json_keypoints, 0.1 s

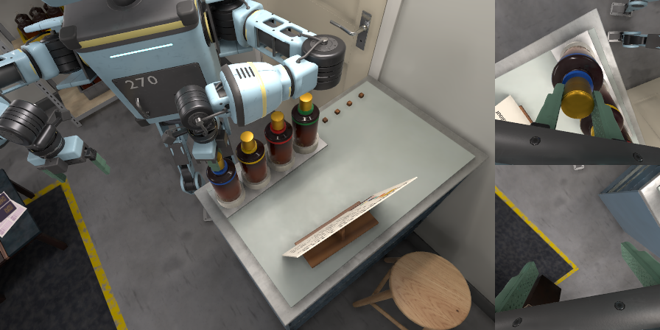R 379 -197 285, 0 0 -100, 0 100 0, 110. L 383 144 237, 0 0 -100, -98 20 0, 35. Base. Camera 832 263 910, -53 -5 -85, 13 98 -14
{"right": {"points": [379.6, -197.2, 405.3, 379.3, -262.1, 285.2, 379.5, -132.1, 285.3]}, "left": {"points": [383.0, 143.9, 356.8, 355.9, 149.3, 236.8, 410.0, 138.3, 236.8]}, "base": [0.0, 0.0, 0.000]}

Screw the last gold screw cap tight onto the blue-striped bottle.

{"left": {"points": [383.0, 143.9, 353.8, 361.7, 151.7, 233.8, 404.1, 135.8, 233.8]}}
